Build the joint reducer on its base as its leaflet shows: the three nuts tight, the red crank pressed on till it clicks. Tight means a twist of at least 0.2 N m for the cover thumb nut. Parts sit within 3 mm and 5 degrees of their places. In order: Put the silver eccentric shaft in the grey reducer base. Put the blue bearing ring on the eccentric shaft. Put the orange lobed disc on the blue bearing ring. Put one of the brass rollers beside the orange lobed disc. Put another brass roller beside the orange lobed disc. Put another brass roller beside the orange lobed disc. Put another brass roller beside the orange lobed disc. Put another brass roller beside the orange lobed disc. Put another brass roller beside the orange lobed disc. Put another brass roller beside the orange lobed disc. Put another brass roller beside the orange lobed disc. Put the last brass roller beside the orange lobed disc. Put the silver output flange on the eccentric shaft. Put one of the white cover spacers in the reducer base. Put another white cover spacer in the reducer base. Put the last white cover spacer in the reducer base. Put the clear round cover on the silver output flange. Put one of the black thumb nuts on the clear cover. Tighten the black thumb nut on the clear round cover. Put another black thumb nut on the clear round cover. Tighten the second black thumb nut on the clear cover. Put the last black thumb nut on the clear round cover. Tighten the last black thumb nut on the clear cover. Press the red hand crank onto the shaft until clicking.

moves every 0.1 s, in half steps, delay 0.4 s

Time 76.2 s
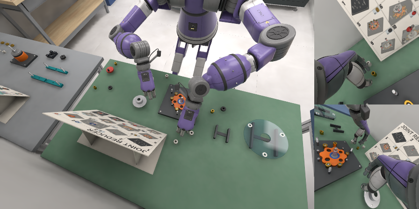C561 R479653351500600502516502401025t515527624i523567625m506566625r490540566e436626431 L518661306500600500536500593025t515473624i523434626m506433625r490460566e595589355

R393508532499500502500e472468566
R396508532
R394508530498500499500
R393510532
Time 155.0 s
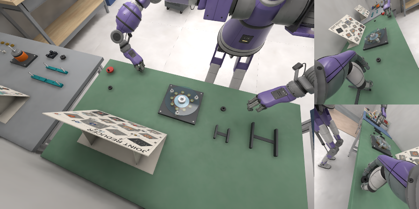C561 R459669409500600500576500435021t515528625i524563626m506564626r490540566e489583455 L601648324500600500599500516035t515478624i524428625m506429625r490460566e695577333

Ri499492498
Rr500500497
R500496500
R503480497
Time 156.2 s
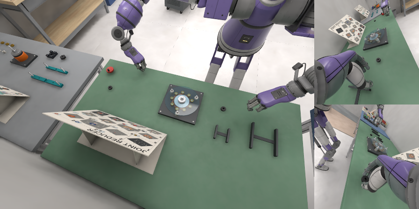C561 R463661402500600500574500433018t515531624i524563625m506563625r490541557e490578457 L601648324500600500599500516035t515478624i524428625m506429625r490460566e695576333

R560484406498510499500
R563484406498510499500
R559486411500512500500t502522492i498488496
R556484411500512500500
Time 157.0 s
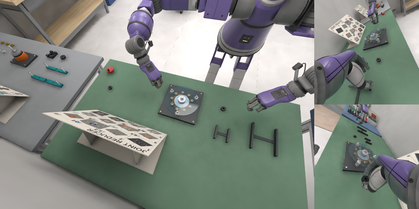C561 R489654364500600501563500422017t515531623i524563625m506563625r490543556e488598451 L601648324500600500599500516035t515478624i524428625m506429625r490460566e695576333

R556490414497510500500 L502500501
R551500423499508502500
R540510439500508500500
R527522460
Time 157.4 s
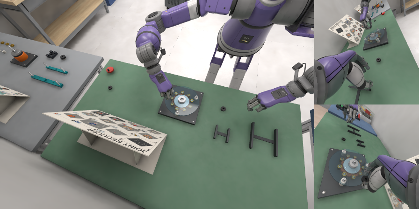C561 R500651347500600501557500418017t515531623i524563625m506563625r490543556e490616435 L601648324500600500599500516035t515478624i524428625m506429625r490460566e695576333

R514526481
R505518494
R501508498
R500502500499502502500
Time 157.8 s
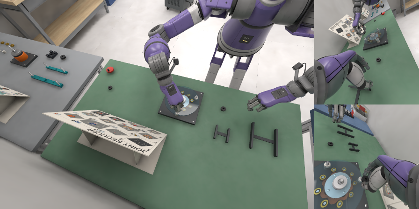C561 R512650328500600501550501414017t515531623i524563625m506563625r490543556e494622418 L601648324500600500599500516035t515478624i524428625m506429625r490460566e696576333

R500500500
hold
hold
hold
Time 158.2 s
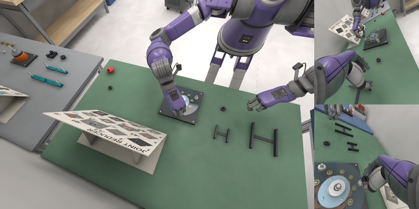C561 R514654326500600500550500413017t515531623i524563625m506563625r490543556e495625416 L601648324500600500599500516035t515478624i524428625m506429625r490460566e696576333

R499504502
R497510500
R497514500
R500516500
R500516500
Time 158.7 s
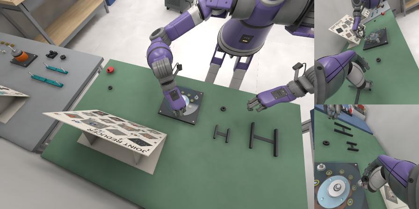C561 R514654326500600500549500413017t515531623i524563625m506563625r490543556e495625416 L601648324500600500599500516035t515478624i524428625m506429625r490460566e696577333

R502518501500506500500
R500510500500538500500
R499504502500574500500
R499502502500590500500
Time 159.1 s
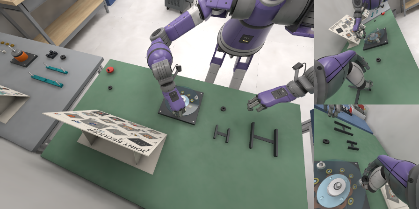C561 R514656326500600500549500413017t514531623i524563625m506563625r490543556e495625417 L601648324500600500599500516035t515478624i524428625m506429625r490460566e696576333

R499502502500594500500
R500502500500594500500
R500502500500590500500
R498500499500556500500
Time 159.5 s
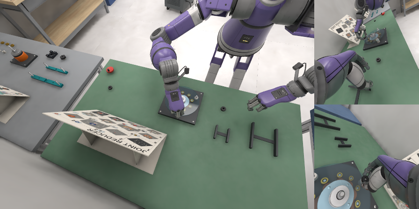C561 R514658326500600500515500401016t514531623i524563625m506562625r490543556e495627420 L601648324500600500599500516035t515478624i524428625m506429625r490460566e696577333

R497500500502522501500
hold
hold
Rt502517495i498491497m500492497
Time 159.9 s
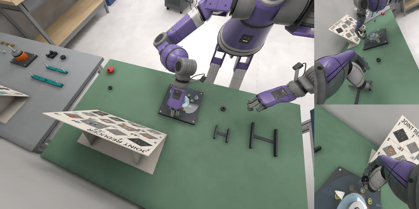C561 R514658326501600499453500412016t514531623i524563625m506562625r490543556e499632416 L601648324500600500599500516035t515478624i524428625m506429625r490460566e696577333

Rt501506499i499497499m500497499
Rt500499500i500501500m500501500
R499502502500500500500t500499500
Rt500499500i500502500m500502500
Rt500498500i500502500m500502500
Rt500495500i500506500m500506500r500499502
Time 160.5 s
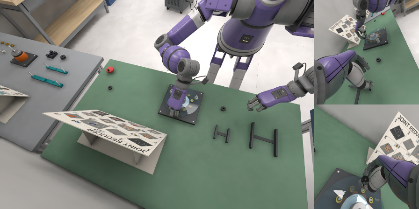C561 R514658326500600500449500414017t514530624i524563625m506562625r490543556e500633414 L601648324500600500599500516035t515478624i524428625m506429625r490460566e696576333

Rt500489500i500513500m500511500r500499505
Rt501489500m500511500r500497506
Rt501493500i500507500r500498506
Rr500499505
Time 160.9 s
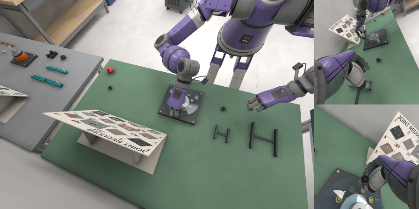C561 R514658326500600500449500414021t514528624i524565625m506564625r490543556e500633415 L601648324500600500599500516035t515478624i524428625m506429625r490460566e696577333

Rr500500504
R500500500500494500500
R500502500500468500500
R500504500500438500500
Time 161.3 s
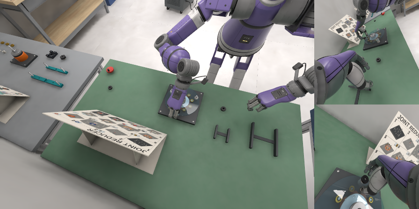C561 R514658326500600500449500414043t515518624i524577625m506575625r490541561e500633415 L601648324500600500599500516035t515478624i524428625m506429625r490460566e696577333

R498502499500422500500
R498500499500422500500
R498498499498420499500
R501498496498428499500
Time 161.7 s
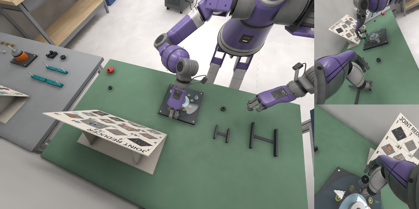C561 R514658326500600500453500412046t515517624i524578625m506577625r490540566e499632416 L601648324500600500599500516035t515478624i524428625m506429625r490460566e696577333

R506498481498452499500
R513500466
R524500473
R529500482t500501500
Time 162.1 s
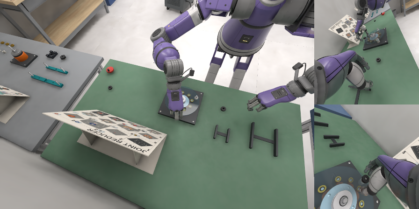C561 R514659326499600501513501401046t515517624i524578625m506577625r490540566e495627421 L601648324500600500599500516035t515478624i524428625m506429625r490460566e696577333

R528500474t501507500
R517500459t502510500
R481500457t500515500
R445498471t495517499
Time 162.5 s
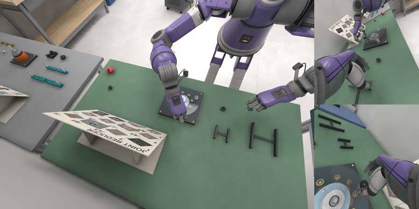C561 R516659321500600500533500406052t514510624i524578625m506577625r490540566e497627415 L601648324500600500599500516035t515478624i524428625m506429625r490460566e696577333

R448500508t491511499
R479504540t492501499
R509500542t498496500
R523500528t500491501
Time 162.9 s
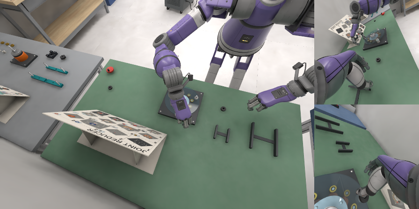C561 R520659316500600500533500406053t522509625i524578625m506577625r490540566e499628408 L601648324500600500599500516035t515478624i524428625m506429625r490460566e696576333

R532500512t505489502
R537500497t510493502
R535500478t512499501
R521500460t512506501
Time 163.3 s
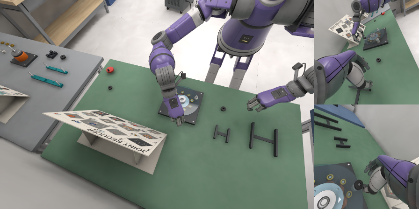C561 R513659319500600499533500406037t510526622i524578625m506577625r490540566e497627413 L601648324500600500599500516035t515478624i524428625m506429625r490460566e696577333

R483500459t508514500
R450498470t500517500
R451498505t495514500
R474502536t489504500e480488538
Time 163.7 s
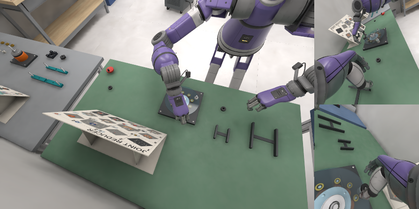C561 R518659320500600500533500406060t513503624i524578625m506577625r490540566e498628412 L601648324500600500599500516035t515478624i524428625m506429625r490460566e696577333

R502506544t490496501
R517504533t488485502
R526504519t490476504
R528504508t495469505
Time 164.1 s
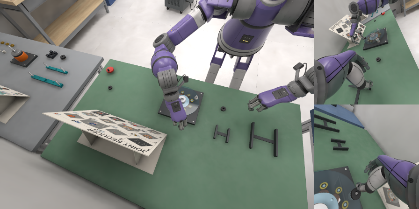C561 R514658314500600500533500405037t527525623i524578625m506577625r490540566e499627408 L602648324500600500599500516035t515478624i524428625m506429625r490460566e696576333

R528504490t500465505
R515504473503500500500t503463504
R478508470t506466502
R445508481t506472500
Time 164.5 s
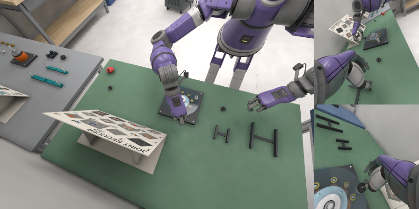C561 R516658319500600499533499406022t513540619i524578625m506577625r490540566e497627414 L601648324500600500599500516035t515478624i524428625m506429625r490460566e696577333

R452510516t502477499
R476508546t497477498
R508502546t502488498
R522498527t499512501
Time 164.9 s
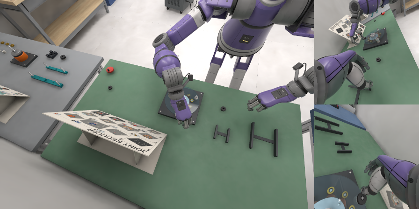C561 R520658315500600499534499406044t511519624i524578625m506577625r490540566e499627408 L601648324500600500599500516035t515478624i524428625m506429625r490460566e696577333

R529500506t499519501
R528500495t499518501
R525500477t500510500
R516500461t500510500
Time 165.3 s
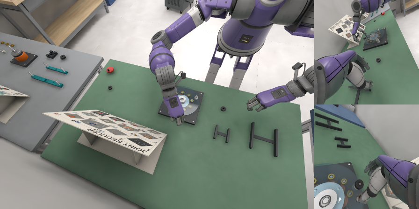C561 R513659319500600500533500406067t516496623i524578625m506577625r490540566e496626414 L601648324500600500599500516035t515478624i524428625m506429625r490460566e696577333

R481500457t499514499
R445500468t495516499
R448500505t490512499
R474502539t489501500
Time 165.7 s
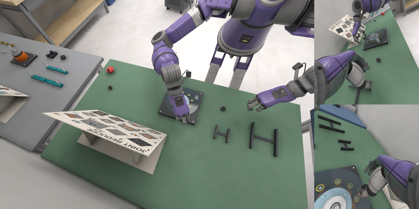C561 R519659320500600500533500406057t516506624i524578625m506577625r490540566e497628412 L601648324500600500599500516035t515478624i524428625m506429625r490460566e696577333

R497498534t497496500
Rt500492501
Rt503491501
Rt505492501
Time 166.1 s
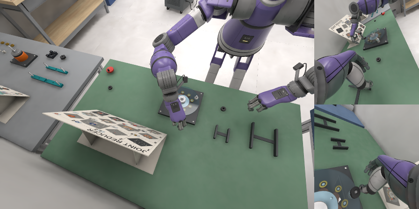C561 R513659315500600500533500406041t517522624i524578625m506577625r490540566e498627409 L601648324500600500599500516035t515478624i524428625m506429625r490460566e696577333

R503500503t505494501
R512500508t505495501
R522500511t504499501
R529500506t504501500
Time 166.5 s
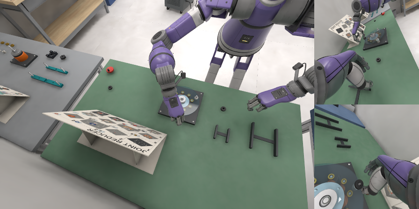C561 R512659319500600500533500406043t511519624i524578625m506577625r490540566e497626413 L601648324500600500599500516035t515478624i524428625m506429625r490460566e696577333

R531500498t505504500
R528500477t505506500
R517500459t504509500
R481500457t500512500
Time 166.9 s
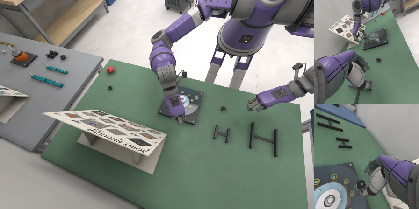C561 R514659321500600500533500406052t513511625i524578625m506577625r490540566e497627414 L601648324500600500599500516035t515478624i524428625m506429625r490460566e696577333

R447498473t496512499
R449500506t493508499
R477502538t490499500 L497500500
R506502542t495495500
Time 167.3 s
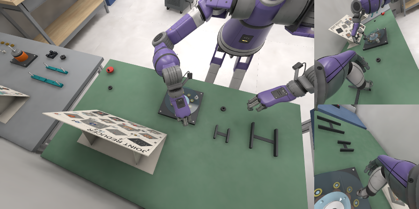C561 R520659319500600500533500406055t520507625i524578625m506577625r490540566e499628410 L601648324500600500599500516035t515478624i524428625m506429625r490460566e696577333

R523502528t498489502
R532502512t503487502
R537502500t509489502
R535502480t514496501
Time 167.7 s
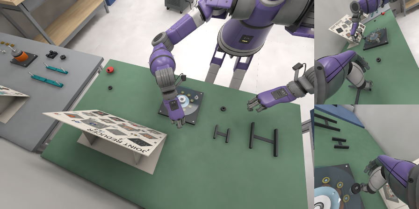C561 R513659316500600500533500406036t518526623i524578625m506577625r490540566e497627411 L601648324500600500599500516035t515478624i524428625m506429625r490460566e696577333

R523500462t515504501
R485500456t512512501
R448498468t503517500
R452498503t494516500
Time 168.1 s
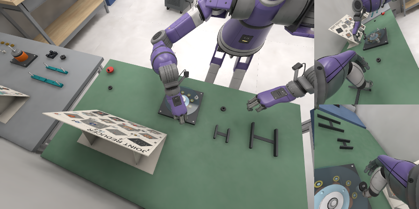C561 R517659321499600500533500406053t505509623i524578625m506577625r490540566e497627414 L601648324500600500599500516035t515478624i524428625m506429625r490460566e696577333

R473498532t486515501
R494498534t478511501
R506500524t477503501
R513500509t478497501
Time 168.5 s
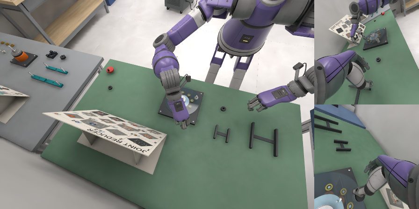C561 R516659315501600501533501406055t536507623i524578625m506577625r490540566e499628408 L602648324500600500599500516035t515478624i524428625m506429625r490460566e696577333

R518500497t480493500
R518500479t480491500
R511498462t482492499
R487498451t484495499
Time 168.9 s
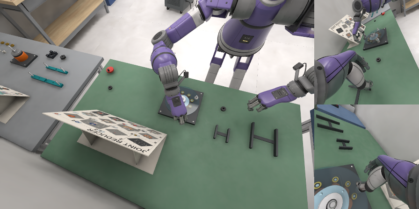C561 R516659321501600500533500405035t529527623i524578625m506577625r490540566e497628414 L601648324500600500599500516035t515478624i524428625m506429625r490460566e696577333

R461498453
R446500485e492484493
R452500522t507499501
R477498541t512500501
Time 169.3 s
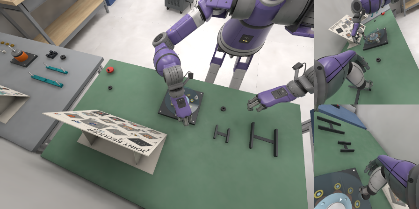C561 R521659319501600500533500406045t517517624i524578625m506577625r490540566e499629410 L601648324500600500599500516035t515478624i524428625m506429625r490460566e696577333

R508500539t511501501
R523502528
R521502518
R516500509t505501500
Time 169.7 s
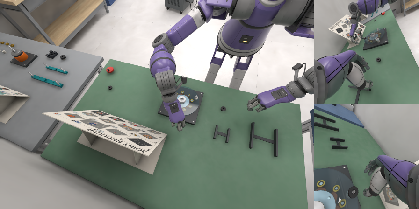C561 R512659314500600500533500406047t504515623i524578625m506577625r490540566e498626408 L601648324500600500599500516035t515478624i524428625m506429625r490460566e696577333

Rt506503500
R506500500t507504500
hold
Rt506506500
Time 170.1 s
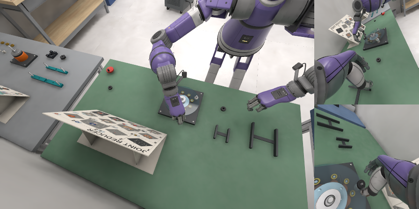C561 R514659321500600500533500406049t511514624i524578625m506577625r490540566e496627415 L601648324500600500599500516035t515478624i524428625m506429625r490460566e696577333

Rt506507500
hold
Rt505508500
R505500497t504508500
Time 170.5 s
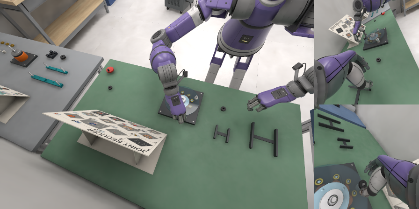C561 R515659321500600500533500406050t514513624i524578625m506577625r490540566e496627415 L601648324500600500599500516035t515478624i524428625m506429625r490460566e696577333

R515500495t503509500
R528500490
R531500474t503511499
R523500459t501513499
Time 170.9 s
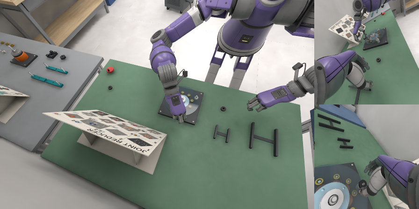C561 R515659322500600500533500406049t516513625i524578625m506577625r490540566e496627415 L601648324500600500599500516035t515478624i524428625m506429625r490460566e696577333

R484498457t498513498
R448500471t496506499
R455500506t496496500
R484498537t497493501
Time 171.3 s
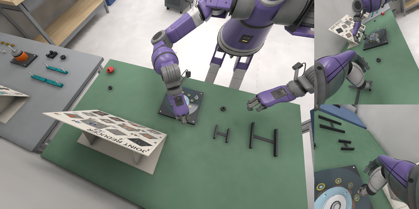C561 R519659320500600500533500406051t520512625i524578625m506577625r490540566e497628413 L601648324500600500599500516035t515478624i524428625m506429625r490460566e696577333

R509498542t498493501
R520502528t501494500
R519502514t505494500
Rt507497500
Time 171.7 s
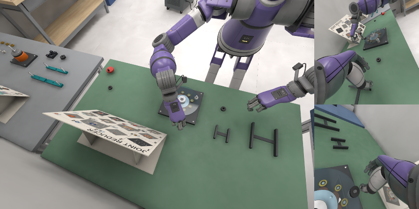C561 R513659315500600500533500406039t517523624i524578625m506577625r490540566e498627408 L601648324500600500599500516035t515478624i524428625m506429625r490460566e696577333

Rt508501501
hold
Rt506504501
Rt505505500
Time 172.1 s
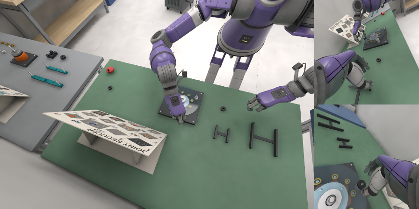C561 R514659321500600500533500406049t510514624i524578625m506577625r490540566e496627415 L601648324500600500599500516035t515478624i524428625m506429625r490460566e696577333

Rt504506500
Rt504507500
R505500497t503508499
R517500496
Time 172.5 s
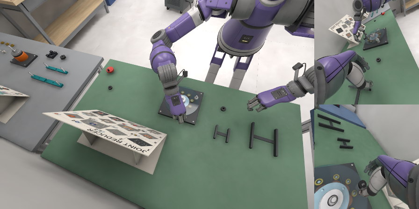C561 R515659321500600500533500406051t515511625i524578625m506577625r490540566e496627415 L601648324500600500599500516035t515478624i524428625m506429625r490460566e696577333

R528500492t503509499
R529500475t503511499
R524500457t503513499
R490500454t501517499
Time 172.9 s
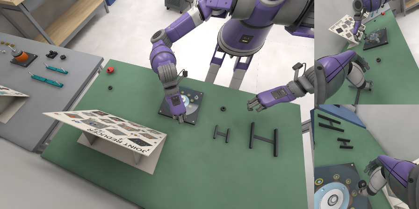C561 R515659321500600500533500406050t516512625i524578625m506577625r490540566e496627415 L601648324500600500599500516035t515478624i524428625m506429625r490460566e696577333

R451498465t496519499
R451498502t493512499
R481500537t495498500
R507500541t497492501
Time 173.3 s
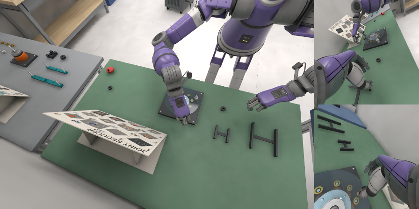C561 R519659319500600501533501406057t519506624i524578625m506577625r490540566e498628410 L601648324500600500599500516035t515478624i524428625m506429625r490460566e696577333

R522502530t498486502
R518506519t502480503
Rt508476504
R506510511t511474504
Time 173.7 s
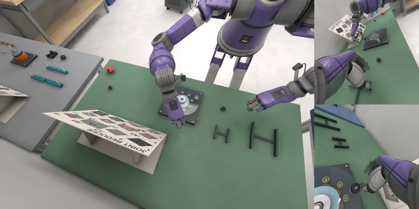C561 R512659316500600500533500406036t518527623i524578625m506577625r490540566e497627411 L601648324500600500599500516035t515478624i524428625m506429625r490460566e696577333

Rt514475503
R505512510t512490502i500498500m501499500
R497512519t505501500i500495500m501496500
R488500529t498502499
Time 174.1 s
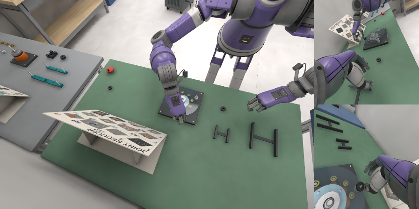C561 R514658320499600499534499406034t506528622i524578625m506577625r490540566e496627414 L601648324500600500599500516035t515478624i524428625m506429625r490460566e696577333

R491500526t497499500i500495500m500496501
Ri500495500m500496500
R500502500i500495500m500495500
Ri500495500m500495500
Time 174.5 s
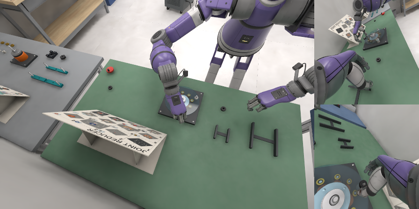C561 R515659323500600500533500406050t518511625i524576625m507576625r490540566e496627416 L601648324500600500599500516035t515478624i524428625m506429625r490460566e696577333

Ri500495500m500495500
Ri500495500m500495500
Ri500495500m500495500
Ri499500500m500495500
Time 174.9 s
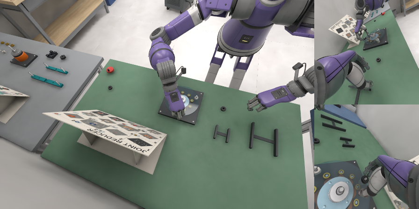C561 R514659326500600500533500406045t515510625i524569625m507570625r490540566e495626420 L601648324500600500599500516035t515478624i524428625m506429625r490460566e696577333

Rt500503500i499499500m500499500
Rt501512499i499495498m499497498r500500499
Rt501523497i499489497m499492496r500500497
Rt502533492i498483494m499486493
